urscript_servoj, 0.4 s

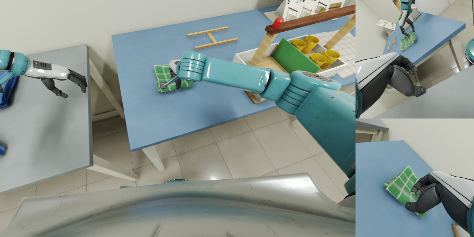R joints 70 22 -79 98 25 -73 67, 561 -31 44, 11 2 -99, 98 18 11, 33, tips 15 23 124, 21 71 125, 4 72 125. L joints 60 63 -50 83 104 -72 -59, 509 356 82, 0 1 -100, -36 93 1, 51, tips 16 -14 125, 21 -79 125, 4 -80 125. Torso joints 278. Base. Camera 144 -5 494, 47 -4 -88, -8 -100 0
servoj([1.2260, 0.3837, -1.3770, 1.7073, 0.4310, -1.2802, 1.1667]) # right
rq_move(166) # right
set_thumb([0.015, 0.023, 0.124]) # right
set_index([0.021, 0.071, 0.125]) # right
set_middle([0.004, 0.072, 0.125]) # right
servoj([1.0478, 1.0968, -0.8705, 1.4564, 1.8081, -1.2551, -1.0267]) # left
rq_move(121) # left
set_thumb([0.016, -0.014, 0.125]) # left
set_index([0.021, -0.079, 0.125]) # left
set_middle([0.004, -0.080, 0.125]) # left
set_torso([0.278])
set_base([0.000, 0.000, 0.0000])

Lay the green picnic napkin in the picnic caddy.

servoj([1.2142, 0.3863, -1.3803, 1.7031, 0.4278, -1.2662, 1.1617]) # right
set_middle([0.005, 0.072, 0.125]) # right
set_middle([0.004, -0.079, 0.126]) # left
